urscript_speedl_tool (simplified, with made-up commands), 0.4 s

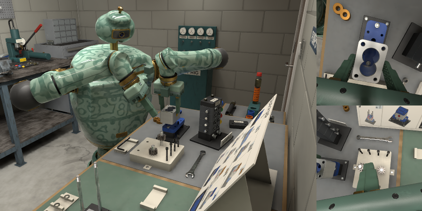R -17 331 801, 57 82 -7, -12 0 -99, 0. L 47 380 966, 7 98 17, 90 1 -44, 58. Base. Camera 506, 0 35 93, 100 0 0

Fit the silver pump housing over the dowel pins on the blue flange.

right: speedl(in_tool([0.000, 0.000, 0.000, 0.00, 0.00, 0.00]), a=5)
right: rq_move(255)
left: speedl(in_tool([0.057, 0.014, 0.031, 0.01, 0.01, 0.00]), a=5)
left: rq_move(145)
set_base([0.000, 0.000, 0.000])
